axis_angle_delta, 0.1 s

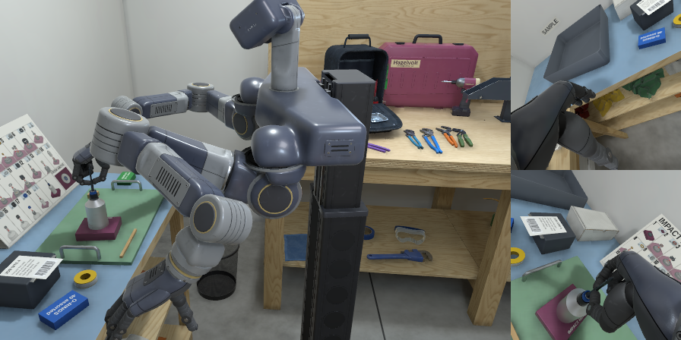R 549 -153 166, 4 14 -99, 91 40 9, 0, tips 18 36 106, 19 53 108, 7 45 62, -10 42 56, -22 42 51. L 296 407 183, 0 0 -100, -100 0 0, 96, tips 15 12 123, 21 -106 124, 4 -106 125, -13 -107 122, -28 -104 102. Base. Camera 180 924 699, -8 -90 -42, -100 9 1

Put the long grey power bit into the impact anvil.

right position: 0.0 0.0 -0.3; thumb: 0.1 0.5 -0.2; index: 0.1 -0.5 -0.3; middle: 0.0 0.0 0.0; ring: 0.0 0.0 0.0; little: 0.0 0.0 0.0
left position: 0.0 0.0 0.0
base: 0.0 0.0 0.0
